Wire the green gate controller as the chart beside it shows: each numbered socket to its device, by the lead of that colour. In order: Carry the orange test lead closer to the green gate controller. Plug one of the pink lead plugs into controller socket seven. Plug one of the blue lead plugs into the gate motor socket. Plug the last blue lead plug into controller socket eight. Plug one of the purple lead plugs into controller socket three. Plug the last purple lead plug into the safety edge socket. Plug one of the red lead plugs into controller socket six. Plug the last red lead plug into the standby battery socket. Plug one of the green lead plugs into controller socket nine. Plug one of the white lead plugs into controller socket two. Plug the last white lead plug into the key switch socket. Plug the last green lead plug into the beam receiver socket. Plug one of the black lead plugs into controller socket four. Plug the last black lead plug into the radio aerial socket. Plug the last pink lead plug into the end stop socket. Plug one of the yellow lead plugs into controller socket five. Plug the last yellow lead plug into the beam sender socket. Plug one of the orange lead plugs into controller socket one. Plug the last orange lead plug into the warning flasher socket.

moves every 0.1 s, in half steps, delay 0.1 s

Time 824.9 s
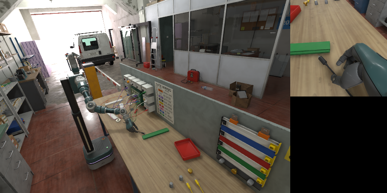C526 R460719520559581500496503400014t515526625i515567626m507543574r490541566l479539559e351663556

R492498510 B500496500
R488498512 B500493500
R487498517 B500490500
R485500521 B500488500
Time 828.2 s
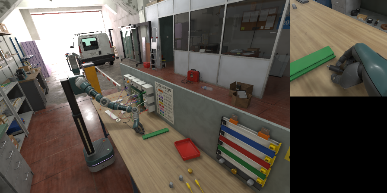C526 R473722515552581472450503414011t515528625i515565626m507543574r490541566l479539559e382662571

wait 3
Rt500504500i500497500
Rt500506500i500495500
Rt500506500i500495500
R494500503t500506500i500494500
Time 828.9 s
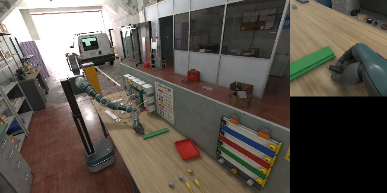C526 R473722515552581472450503414006t515532625i516563626m506543574r490541566l479539559e382662571

Rt500506500i500494500
R494500503t500502499i500497499
Rt500506497i501493497m500500499r500500499l500500499
Rt501510496i502489496m500500497r500500497l500500497
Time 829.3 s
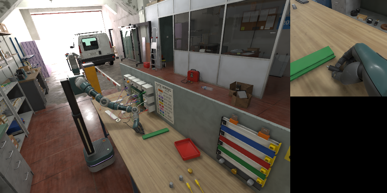C526 R473722515552581472450503414002t515534625i515561626m506543574r490541566l479539559e382662571

Rt501512496i502488496l501500497
Rm500500497r500500497
Rm500500497r500500497l501501498
Rm500500497l500500498
Rm500500497r500500497l500500498
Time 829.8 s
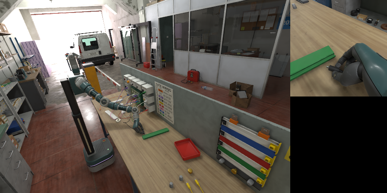C526 R473722515552581472450503414001t515535624i516560625m507544569r490540561l479540555e382662571

Rm500500497l500500498
R494490501m500500497r500501497l500501498e507484503
R494474501e507470503
R494454501t501509497i501491497m500500497r500501498l500501498e504458501
R492442501t501506498i501494498r499501499e500454498
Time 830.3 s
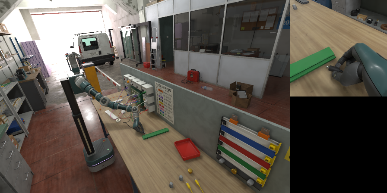C526 R473719515552581473450503414001t515535624i516560625m507544566r490541558l479540553e382659571

R492438501t501505499i500496499m500501499l500501500e500452498
R494446501m500501501r500501501l500500501e504448501
R494452503m500500502r500500502l500500502e507450505
R494454501e507450507
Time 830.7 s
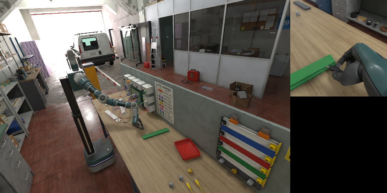C526 R473708515552581473450503414002t515535624i515561626m507544565r490542558l478541552e381651569

R494458501e510448510
R494470501e515452514
hold
hold
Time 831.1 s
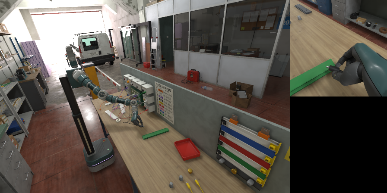C526 R473701515552581473450503414002t515535624i515561626m507544566r490542559l478541553e382641570

hold
hold
hold
R491488504500498498500t500506498i501492498m500500501
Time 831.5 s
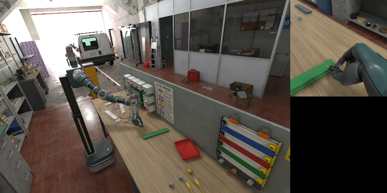C526 R473702515552581473450503414002t515535624i515561626m507544566r490542559l478541553e382641571

R487482506500496498500t501508497i502490497m500501500r500500499l501500499
R481472509501492496500t501509497m500501498r500501498
R476462512503488495500t501510497i502490497l500501498
R471450517503484493500t501511497i501489496m500500498r500501498
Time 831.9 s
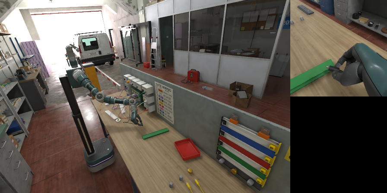C526 R471698517555580475453505412001t515536624i516560626m507545565r490542558l479541553e376644566

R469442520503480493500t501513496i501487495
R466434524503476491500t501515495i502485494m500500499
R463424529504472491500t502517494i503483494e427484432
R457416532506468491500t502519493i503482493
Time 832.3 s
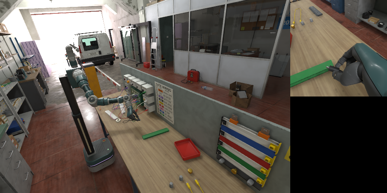C526 R465686521562577485468508406001t515536624i516559625m507545563r490543556l478542551e361646552

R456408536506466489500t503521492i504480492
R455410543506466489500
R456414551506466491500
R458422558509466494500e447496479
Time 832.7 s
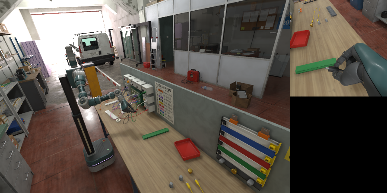C526 R456667530569573505492514401000t514537624i520558625m507545563r490543556l478542551e345643540

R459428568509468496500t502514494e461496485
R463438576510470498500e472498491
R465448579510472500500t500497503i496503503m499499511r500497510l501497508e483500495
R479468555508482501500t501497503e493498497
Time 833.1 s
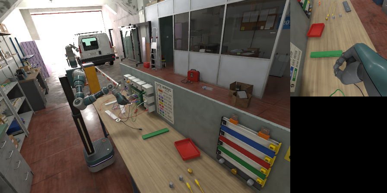C526 R448653545567570525514520403000t514544622i520552623m507545563r490543557l478542552e336642537

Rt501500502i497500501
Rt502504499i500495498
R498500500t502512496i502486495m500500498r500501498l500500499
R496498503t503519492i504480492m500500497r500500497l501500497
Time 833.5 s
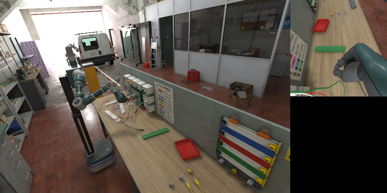C526 R446651550565570530519523405000t515542624i516553625m506544574r490540566l479539559e335642536

Rt501512495i502487495m500500497r500500497
Rt501504499i501496499m500500497r500500497l501501497
R500504498498502500500t501502499i501498499l500500498
R504522489494506503500t501496499i500504500m501500500r500501500l501500500
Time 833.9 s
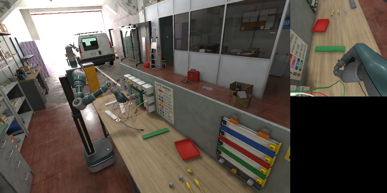C526 R446651550565570530519523405000t514542624i517552626m506544570r490540562l479540556e335642536

R509544480491510506500t501488500i499511500m500500503r500500502l500500502
R515568469489516508500t500485500i498515500m500500505r500499503l500499503e513498502
R518582462485520509500m500500502r500500502l500500502e519498505
R517588458483522509500m500500502r500500502l500500502e528500507
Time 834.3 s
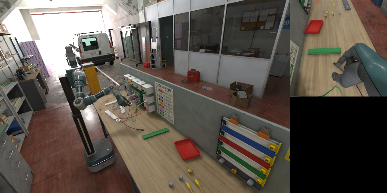C526 R449662545564574520510517402009t515530624i516564625m506544573r490540564l479539558e337642537

R517588460483520509500
R518588462486520511500
R520588466487522508500r500500501l500500501
R522592476493524505500e550526542
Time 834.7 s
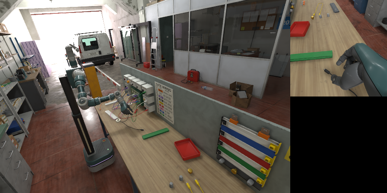C526 R453681535560580502494506400015t515526624i515568625m506544574r490540566l479539559e343643540

R523596484496526503500e552532552
R525596490498526500500e556536563
R523592494500526500500e557534571
R519580495500522500500
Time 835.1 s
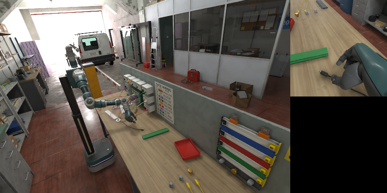C526 R459701531558581489476504403015t515526624i515568625m506544574r490540566l479539560e353650550

R515564495500518500500
R509544496500512500500
R504526499500508498500
R498510500
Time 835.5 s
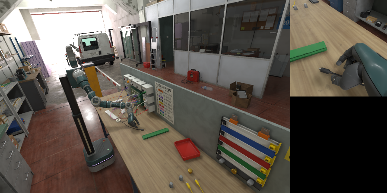C526 R463714529556581482465504406015t515526624i515568625m506544574r490540566l479539560e363654562

hold
R496496501500500500500
hold
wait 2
R500498500
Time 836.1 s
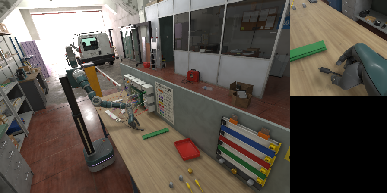C526 R463715529556581481464504407015t515526624i515568625m506544574r490540566l479539560e364654564

hold
hold
hold
R515506495500498500500t501502500i500499500
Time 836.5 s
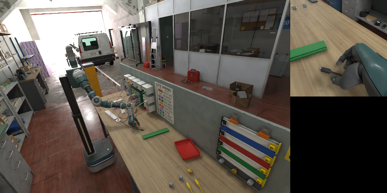C526 R463715529556581481464504407015t515526624i515568625m506544574r490540566l479539560e364654564

R533516490500496500500t501505499i501495499m500500499r500500499l500500499
R535528490t501501500i500499500m499500500r500501500l501500500
R521536494t500504499i500495499m500500499r500500499l500500499
R506526499t501511497i501489497m500500497r500500497l500500498
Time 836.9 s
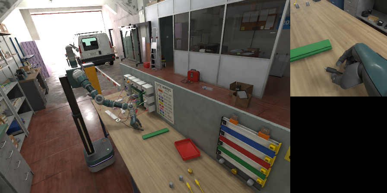C526 R469719527556581482465504406010t515529624i516565625m506544574r490540566l479539559e372651570

R496512501t500500501i500499500m500500501r499500500l500500501
Rt501505499i501495499m500500499r500500499l500500499
Rt499493502i499508502m500500502r500500502l500500501
Ri498509502
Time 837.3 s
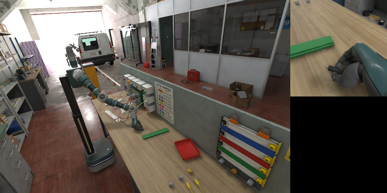C526 R470723527556581482466504406005t516532623i516560624m506543573r490540565l479539559e377649575

Rt499493502i498510502
Rt499495501i498509502
Rt500499500i498508501
Rt500501499i498508501
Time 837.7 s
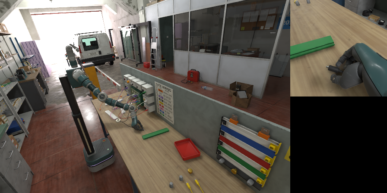C526 R470722527556581482466504406013t515525625i516564625m506544574r490540566l478539559e377649575

Ri498508501
Rt500502500
R492500499500500500500t500505500i500499501
Ri500498500
Rt500505500i500496500
R494500503500500500500t500504500i500496500
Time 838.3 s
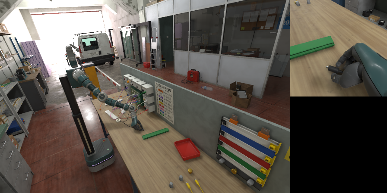C526 R470722527556581482466503406008t515530624i516563625m506544574r490540566l478539559e377649575

Rt500504500
Rt499502500i500496500
Rt500502499i500498499
Rt500506498i501493498m500500498r500500498l500500499
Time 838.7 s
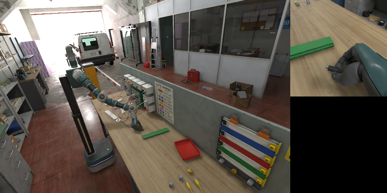C526 R470722527556581482466503406003t515533625i516561626m506544574r490540566l478539559e377649575

Rt501511496i502489496m500500497r500500497l501500497
Rm500500497
Ri501489496m500500497r500500497l501501497
Rm500500497r500500497
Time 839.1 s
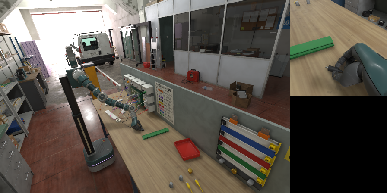C526 R470723527556581482466503406001t515535624i516559625m506544572r490540563l479539557e377649575

Rm500500497l500500498
Rm500500497r500500497l500500498
hold
R494492503t502516495i503485495m500500497r500501497l500501498
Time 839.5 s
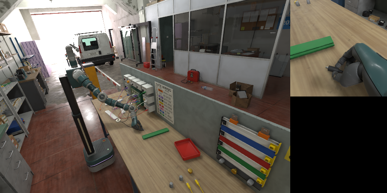C526 R470722527556581482466503406002t515534624i516559625m506544568r490540560l479540554e377649575

R492482503t502519494i503482493m500500497l500501498
R490460502t502516495i503485495m500500497
R486440502t501509497i501490497m500500497r500501498l500501499
R485420505501496496500t501507498i501492498m500501498l500501499
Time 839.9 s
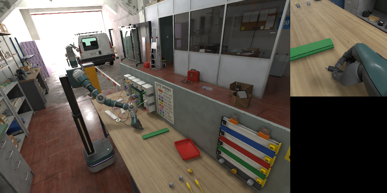C526 R469718528556581482466503406001t515535624i517559625m507544564r490541557l478541552e373651572

R482410511503494493500t501509497i501490496r499501499e452494435
R481402518504492491500t502512496i502488495r499502499
R480398522504490491500t502514496i502486495
R480396524504488489500t502516494i502485494
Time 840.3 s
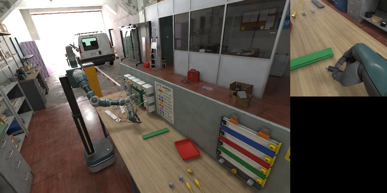C526 R466699530561578487470507405002t515534624i516559625m507545563r490542556l478542551e363651558

R478394524504488489500t502518493i503483493
R478394526506488489500t502519493i503482493e468474455
R477396531506486491500e473474460
R473400539508486490500e474480468
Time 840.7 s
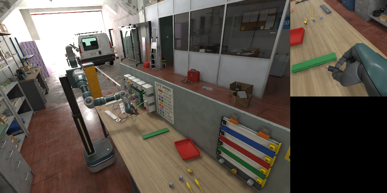C526 R462677536567574495479512403001t515535624i516559625m507545563r490543556l478542551e354647548

R468408548509484492500e473488476
R462418558509480494500e474494482
R457428567511478496500e478498490
R454434573512478498500e481502495
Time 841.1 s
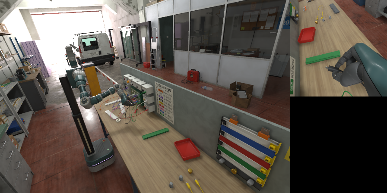C526 R455659547571570508493519402001t515535624i516559625m507545563r490543556l478542551e348644542

R455438577512478500500e487502498
R455442579512478500500e494504499
R455446579512478500500e498504500
R458452585513476502500e507500503
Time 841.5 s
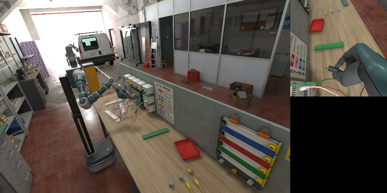C526 R446646564568569525508527404001t515535624i516559625m507545563r490543556l478542551e345644541

R462458592511476504500e517496505
R471472599509476504500e530492507
R478488604505476507500e538488507
R487500608503476508500e545484510
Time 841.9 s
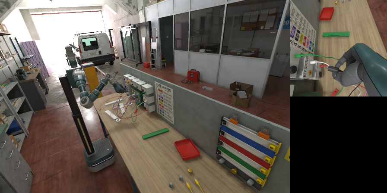C526 R438639583561568541523534409001t515535624i516559625m507545563r490543556l478542551e349643542

R491510609502476510500e549480514
R495516609502478510500e555482521
R497518606502478510500
R499518608502478510500
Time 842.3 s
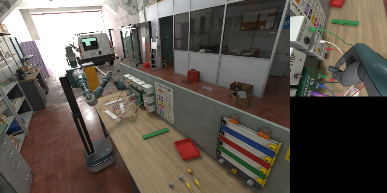C526 R436642606549572550535536414001t515535624i516559625m507545563r490543556l478542551e360639545

R501518609501478508500
R512518601501482508500
R526520589501488506500t503515495i503484494
R532516567500492502500t502513496i502486495
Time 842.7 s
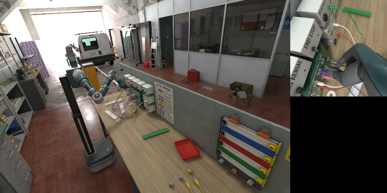C526 R438646627537574556544539419001t515535624i516559625m507545563r490543556l478542551e372641557

R530512543500496500500t501507498i501492498
R520506521t501509497i501490497
Rt501508498i501492498
R498498502i501492497
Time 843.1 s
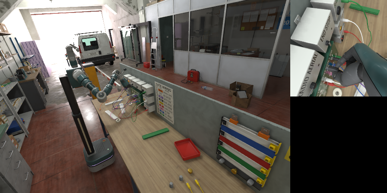C526 R444649636535575557546539420002t515535624i516559625m507545563r490543556l478542551e377644567

hold
hold
hold
hold
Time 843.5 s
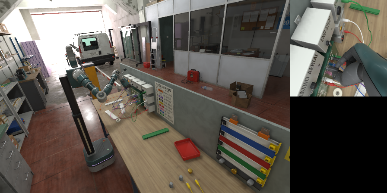C526 R444649636535574557546539420002t515534624i516559625m507545563r490543556l478542551e377644568

hold
hold
hold
hold
